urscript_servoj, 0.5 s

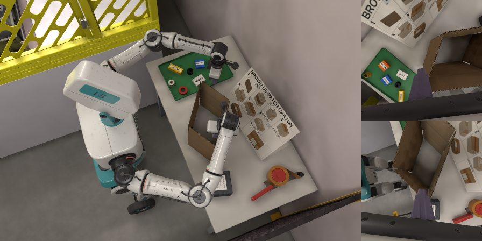R joints 99 38 -73 87 -74 107 -12, 472 -166 341, -6 18 -98, 92 -38 -13, 0. L joints 108 13 -100 54 108 -95 6, 584 116 298, 0 0 -100, -56 -83 0, 0. Torso joints 386. Base. Camera 180 -571 1664, 12 37 -92, 94 -33 -1
servoj([1.7247, 0.6574, -1.2666, 1.5180, -1.2913, 1.8666, -0.2074]) # right
rq_move(255) # right
servoj([1.8842, 0.2310, -1.7486, 0.9380, 1.8772, -1.6660, 0.1007]) # left
rq_move(255) # left
set_torso([0.386])
set_base([0.000, 0.000, 0.0000])

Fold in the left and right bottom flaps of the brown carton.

servoj([1.7578, 0.7677, -1.5472, 1.6383, -1.1511, 1.7659, -0.3961]) # right
servoj([1.8288, 0.2453, -1.7688, 0.9648, 1.8510, -1.6009, 0.1056]) # left
set_base([0.000, 0.000, -0.0001])
